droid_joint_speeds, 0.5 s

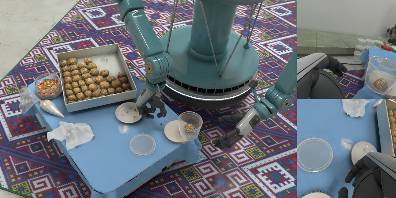R joints 34 12 -51 70 10 -71 140, 430 -111 48, 3 50 -87, -6 -86 -50, 5, tips 17 32 107, 18 61 108, 6 43 74. L joints 34 18 -66 34 16 36 74, 416 105 40, -2 -78 -62, -100 2 0, 92, tips 15 7 124, 21 -100 125, 4 -100 125. Torso joints 25. Camera 1102 39 851, -67 -18 -72, -28 96 2

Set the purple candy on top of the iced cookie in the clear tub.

[0.00, 0.00, 0.00, 0.00, 0.00, 0.00, 0.00, 1.00, 0.000, 0.005, -0.001, 0.001, -0.001, 0.001, 0.000, 0.001, 0.001, 0.10, -0.20, -0.03, -0.20, -0.04, -0.01, 0.03, 0.04, 0.000, 0.000, 0.000, 0.000, 0.000, 0.000, 0.000, 0.000, 0.000, 0.000]
